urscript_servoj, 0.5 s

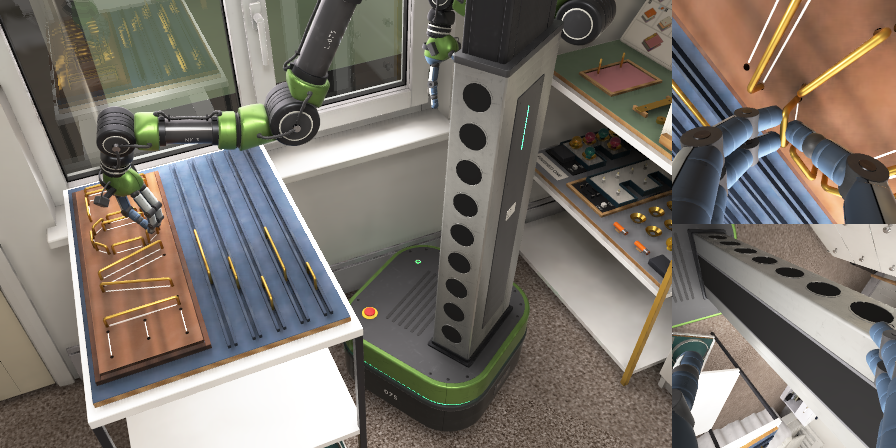R joints 0 -51 143 -160 92 3, 66 -145 911, -65 27 -71, -76 -20 62, 126, tips 0 -75 146, 12 74 147, -12 74 147. L joints 51 19 82 11 -84 143, 383 612 851, -33 -7 -94, 91 23 -34, 1, tips 0 9 145, 12 -9 146, -12 -9 147. Torso joints 661. Base. Camera -613 1145 1754, 49 -56 -67, -78 -62 -5
servoj([-0.0082, -0.8890, 2.4987, -2.7991, 1.6092, 0.0481]) # right
rq_move(0) # right
set_thumb([0.000, -0.075, 0.146]) # right
set_index([0.012, 0.074, 0.147]) # right
set_middle([-0.012, 0.074, 0.147]) # right
servoj([0.8944, 0.3264, 1.4275, 0.1991, -1.4656, 2.4984]) # left
rq_move(253) # left
set_thumb([0.000, 0.009, 0.145]) # left
set_index([0.012, -0.009, 0.146]) # left
set_middle([-0.012, -0.009, 0.147]) # left
set_torso([0.661])
set_base([0.000, 0.000, 0.0000])

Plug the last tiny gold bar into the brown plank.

servoj([-0.0093, -0.8888, 2.4987, -2.7991, 1.6092, 0.0493]) # right
servoj([0.9101, 0.3411, 1.3998, 0.2313, -1.4747, 2.4920]) # left
rq_move(255) # left
set_thumb([0.000, -0.001, 0.141]) # left
set_index([0.012, -0.001, 0.143]) # left
set_middle([-0.012, 0.000, 0.143]) # left
set_base([0.000, 0.000, -0.0004])
